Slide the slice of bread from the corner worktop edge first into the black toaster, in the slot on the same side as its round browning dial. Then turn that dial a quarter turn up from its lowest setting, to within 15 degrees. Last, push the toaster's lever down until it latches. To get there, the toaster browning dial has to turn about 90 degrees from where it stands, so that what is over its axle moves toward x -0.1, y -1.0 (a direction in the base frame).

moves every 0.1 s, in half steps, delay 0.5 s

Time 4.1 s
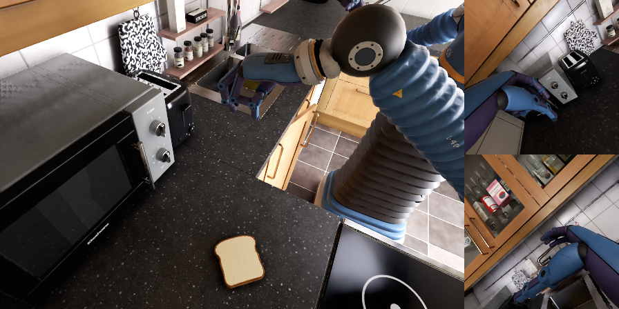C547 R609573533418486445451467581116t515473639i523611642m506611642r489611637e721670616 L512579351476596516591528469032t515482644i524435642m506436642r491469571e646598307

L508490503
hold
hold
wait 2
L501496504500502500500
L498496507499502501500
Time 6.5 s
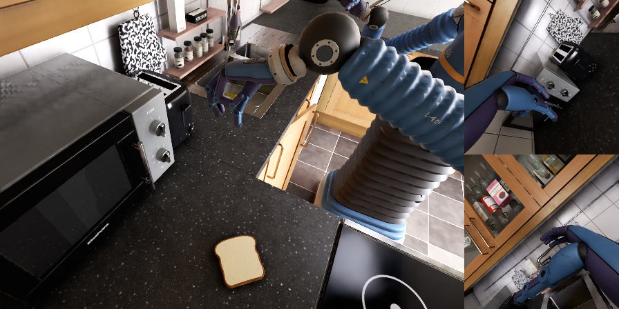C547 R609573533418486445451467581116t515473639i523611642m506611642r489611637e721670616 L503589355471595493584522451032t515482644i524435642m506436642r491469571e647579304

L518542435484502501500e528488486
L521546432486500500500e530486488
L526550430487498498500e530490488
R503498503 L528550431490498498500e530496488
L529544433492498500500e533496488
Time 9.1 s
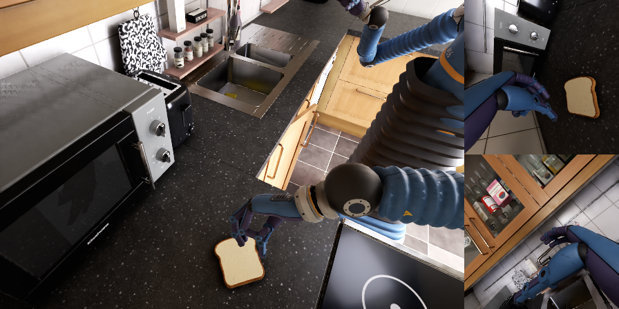C547 R609573533418486445451467581116t515473639i523611642m506611642r489611637e721670616 L518633304472588462583503445032t515482644i524435642m506436642r491469571e671568295

L499518504
hold
L503498503
hold
hold
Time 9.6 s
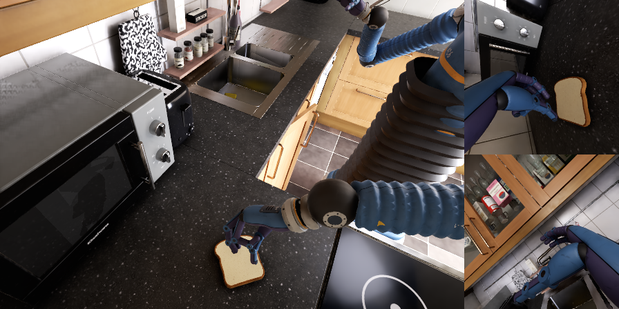C547 R609573533418486445451467581116t515473639i523611642m506611642r489611637e721670617 L516647306472588462583503445032t515482644i524435642m506436642r491469571e667570296

hold
hold
hold
L503494500
hold
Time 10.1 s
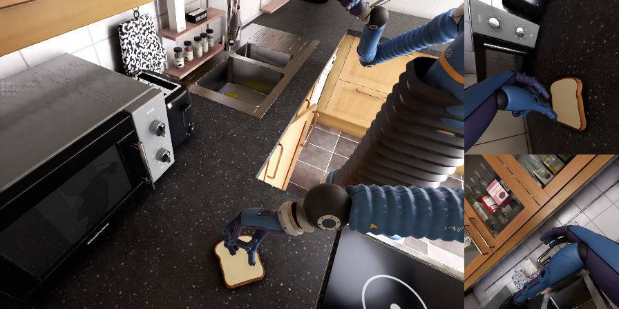C547 R609573533418486445451467581116t515473639i523611642m506611642r489611637e721670617 L516649306472588462583503445032t515482644i524435642m506436642r491469571e666570296

hold
L501496501
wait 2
L503504503
L503512503
L501522501
L501526501
L503524503
L504518504
L510508510500502500500
L517500517500506500500
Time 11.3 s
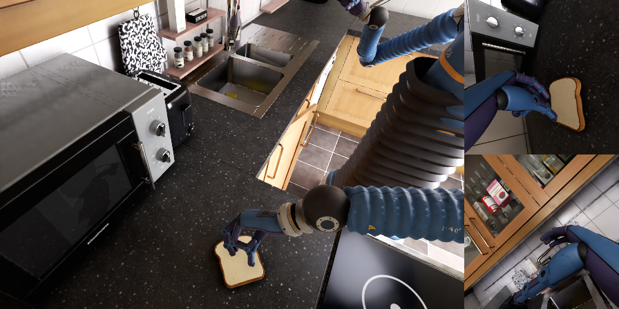C547 R609573533418486445451467581116t515473639i523611642m506611642r489611637e721670616 L515651306472588462583503445032t515482644i524435642m506436642r491469571e665571296

L528496529500512500500
L536496540500516500500
L545496552500522500500
L551496559500526500500e530494491
L554496562500530500500
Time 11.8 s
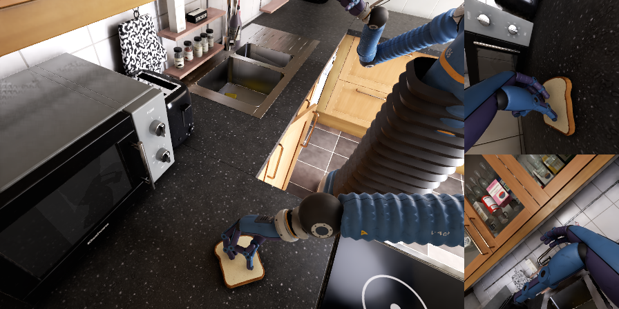C547 R609573533418486445451467581116t515473639i523611642m506611642r489611637e721670617 L516657307472588462583503444032t515482644i524435642m506436642r491469571e664571297

L554494562501532501500
L557498564501534499500
L556496566501534499500
L556494566501534499500
L557494564501534499500
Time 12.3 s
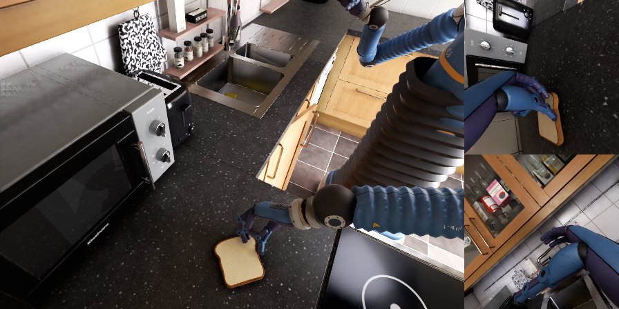C547 R609573533418486445451467581116t515473639i523611642m506611642r489611637e721670616 L526657320465588468571503430032t515482644i524435642m506436642r491469571e673567294

L557496564501536499500
L554496564501534499500
L547496557501530499500
L540496547500526500500
L529496533500520500500
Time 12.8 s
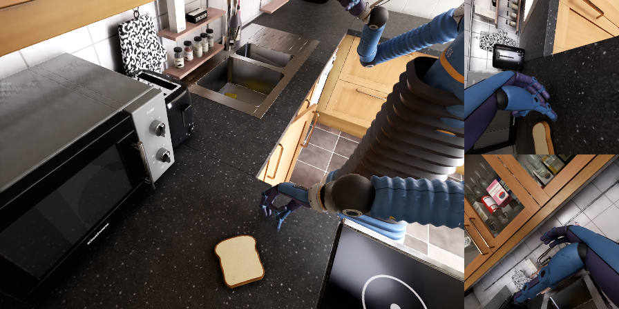C547 R609573533418486445451467581116t515473639i523611642m506611642r489611637e721670616 L539657335458588479549503413032t515482644i524435642m506436642r491469571e680566292

L519496523501512499500
hold
hold
hold
L497492494500496500500
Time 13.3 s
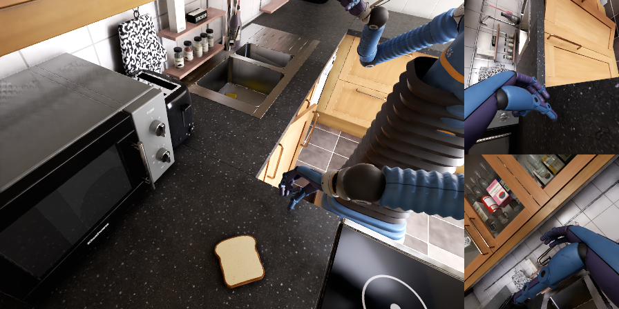C547 R609573533418486445451467581116t515473639i523611642m506611642r489611637e721670616 L551657351454588492523503403032t515482644i524435642m506436642r491469571e685568291

L487490484500492500500
L475486469500484500500
L461482454499476501500
L450478440499470501500
L443476430499464501500
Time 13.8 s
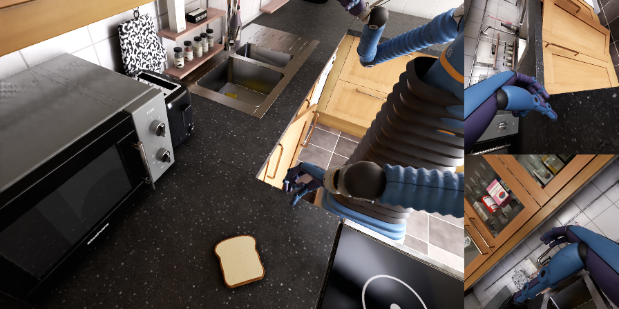C547 R609573533418486445451467581116t515473639i523611642m506611642r489611637e721670616 L553657354454589495518503402032t515482644i524435642m506436642r491469571e686568291

L439476428499462501500
L439482428499462501500e466502508
L437490427499462501500
L437496427499462501500
L437502427499462501500
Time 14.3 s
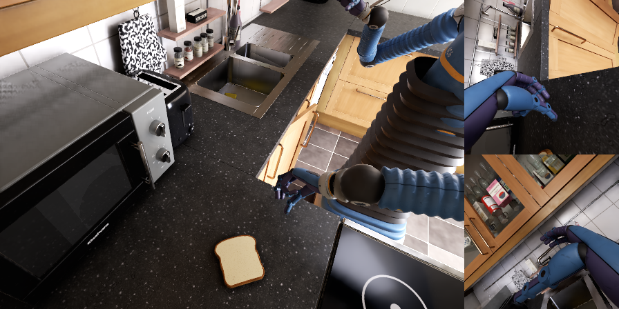C547 R609573533418486445451467581116t515473639i523611642m506611642r489611637e721670616 L545654344456589487534503406032t515482644i524435642m506436642r491469571e683567292

L439506428499462501500
L446506436499466501500
L456506446499472501500
L469502463499480501500
L483498477499488501500
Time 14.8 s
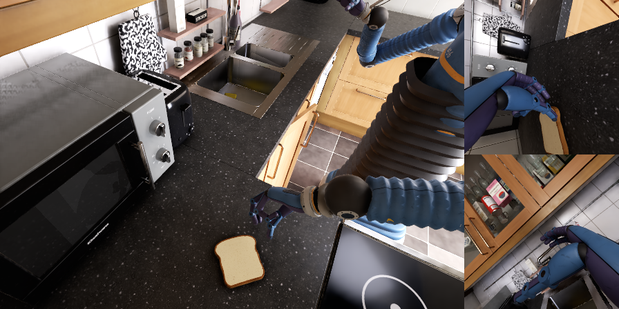C547 R609573533418486445451467581116t515473639i523611642m506611642r489611637e721670616 L528652323463589472564503423032t515482644i524435642m506436642r491469571e675567294

L494496491
L500496497499498501500
hold
hold
L503498500
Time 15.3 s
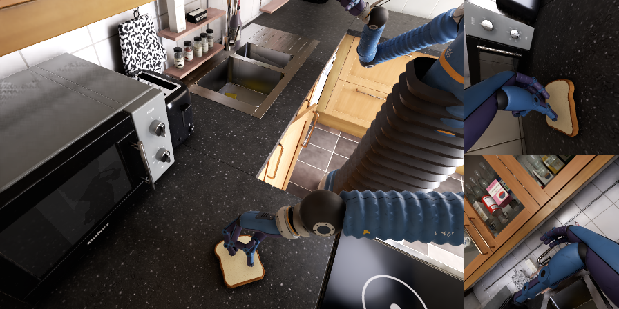C547 R609573533418486445451467581116t515473639i523611642m506611642r489611637e721670616 L515654307472589463582503443032t515482644i524435642m506436642r491469571e664571297

L503500500
L504504501
L504508501
L504508504
L507506507500502500500
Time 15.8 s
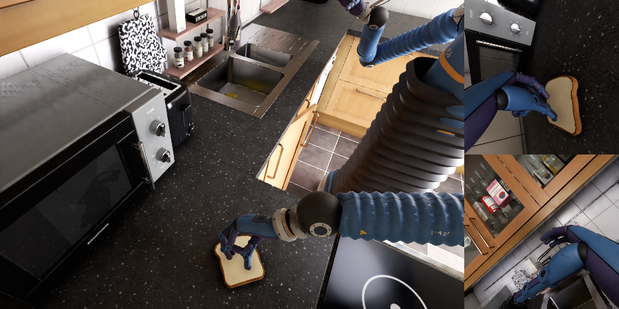C547 R609573533418486445451467581116t515473639i523611642m506611642r489611637e721670616 L514655306472588462583503445032t515482644i524435642m506436642r491469571e663571297

L515502516500506500500
L524498524500510500500
L535494539500514500500
L543494550500520500500
L550496557500524500500e526490492
